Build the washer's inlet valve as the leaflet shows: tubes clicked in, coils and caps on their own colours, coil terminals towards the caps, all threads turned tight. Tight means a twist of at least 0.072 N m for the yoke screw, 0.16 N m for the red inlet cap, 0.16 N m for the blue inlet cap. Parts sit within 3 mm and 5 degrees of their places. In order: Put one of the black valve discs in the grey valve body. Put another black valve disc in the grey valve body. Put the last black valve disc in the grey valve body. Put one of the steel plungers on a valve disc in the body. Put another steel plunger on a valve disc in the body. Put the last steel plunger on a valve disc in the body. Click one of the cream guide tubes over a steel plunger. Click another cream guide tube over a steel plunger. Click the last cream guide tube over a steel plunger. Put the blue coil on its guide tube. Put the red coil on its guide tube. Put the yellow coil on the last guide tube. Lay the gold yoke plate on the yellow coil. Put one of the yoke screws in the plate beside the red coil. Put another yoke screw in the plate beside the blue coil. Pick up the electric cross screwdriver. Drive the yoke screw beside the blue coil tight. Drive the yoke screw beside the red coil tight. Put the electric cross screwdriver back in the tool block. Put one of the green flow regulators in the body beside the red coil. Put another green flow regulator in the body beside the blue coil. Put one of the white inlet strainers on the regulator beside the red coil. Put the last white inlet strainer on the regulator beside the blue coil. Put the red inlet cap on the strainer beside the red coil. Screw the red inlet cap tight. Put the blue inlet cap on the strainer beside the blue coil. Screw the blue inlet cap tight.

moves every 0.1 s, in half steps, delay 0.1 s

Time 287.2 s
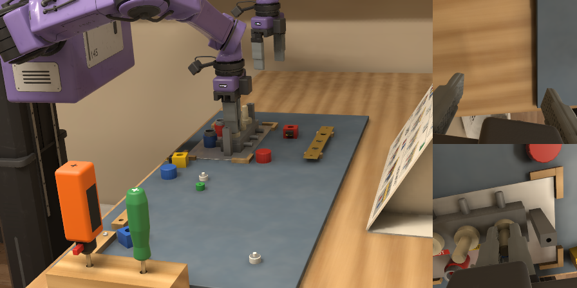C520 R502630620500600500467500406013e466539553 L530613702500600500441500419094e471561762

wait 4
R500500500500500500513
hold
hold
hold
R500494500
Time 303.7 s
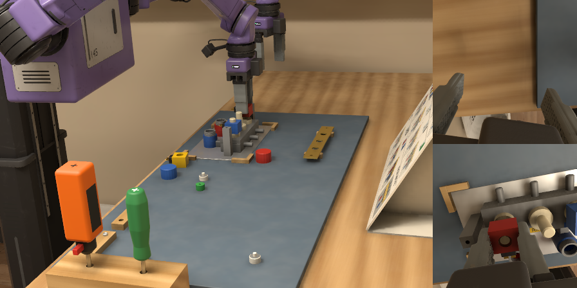C520 R510627642500600499468500405031e465526588 L530613702500600500441500419094e471561762

hold
hold
R498500499500500500510
R497500501500500500506
hold
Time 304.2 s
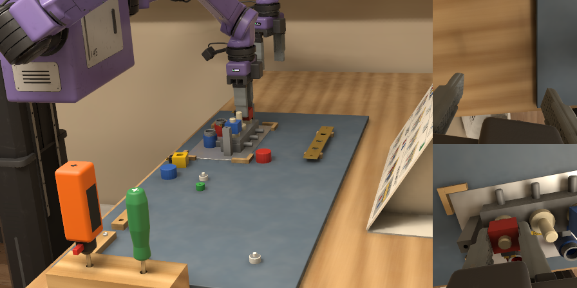C520 R510628642500600500468500405037e465526588 L530613702500600500441500419094e471561762

R500500500
R500498500 L498500496500500500460
R501482498 L490500482500498500460
R498462496 L477500462500496500460
R491442480 L457500426500490500500
R480434457500500500485 L438502392500486500464
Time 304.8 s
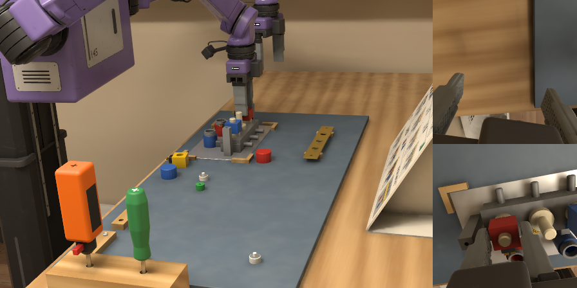C520 R510624642500600500468500405037e464523587 L528613699500600500443500418073e472561761

R462442417e463440424 L422502365500482500500
R448458384e453440402 L415502354500482500500
R436476358e445444385 L412502350500480500500
R429490346e437452382 L411502349499480502500e591504416
R427498343e430460382 L411502349499480502500e595500399
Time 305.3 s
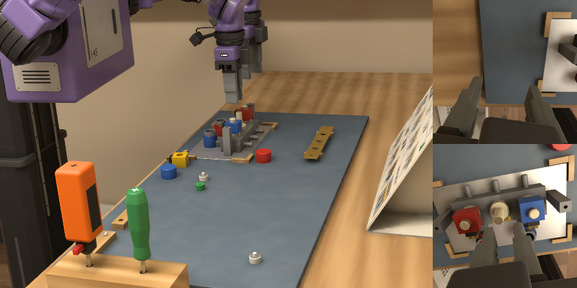C520 R501615624501600500468500405022e454511569 L513614673501600501453501412052e487561750

R425500342e423468383 L411502349499480502500e594496382
R425500342e413476383 L411502349498480499500e590490365
R424500339e404486383 L412502347498480499500e580484352
R424502339e393496385 L410502346497480501500e568482340
R424502339e383506389 L410502346499480502500e553480330
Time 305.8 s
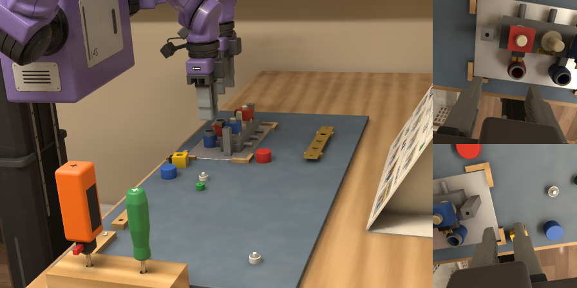C520 R487615592501600500468500405022e436506546 L495614644501600501466501406052e504559723

R423502340e372516396 L410502346499480502500e536480324
R426500347e367526407 L415502354497482501500e518482329
R440502382e392526432 L432504386497486501500e505490368
R458502421 L455506425497490501500e497496411
R472502454 L474506455497492501500e498502451
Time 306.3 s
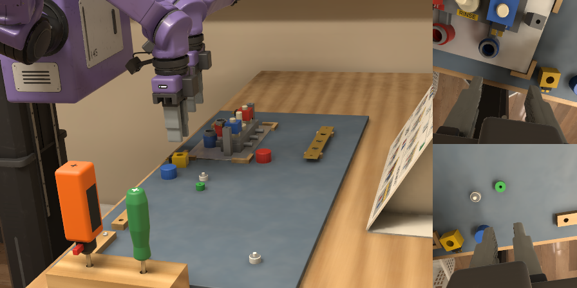C520 R474615565501600501468501405022e415510530 L479615618500600501477501403052e508556696

R484500469 L487508473
R485500472 L487508475497496501500
R484500469 L485508474500496500500
R483500468e469512490 L483508470500496500500
R484500469e468514487 L484506473500496500500
